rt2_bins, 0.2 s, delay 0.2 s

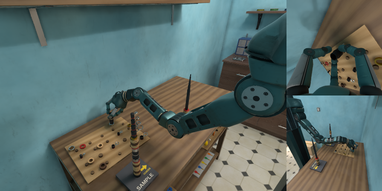R 731 -31 78, 47 35 -81, -86 1 -50, 24, tips 0 -17 150, 19 11 152, -19 11 152. Base. Camera 110 446 625, 53 -69 -49, -80 -60 -3

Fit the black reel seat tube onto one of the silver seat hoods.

0 127 130 125 119 124 128 240 128 128 128 128 128 128 128 128 128 128 128 128
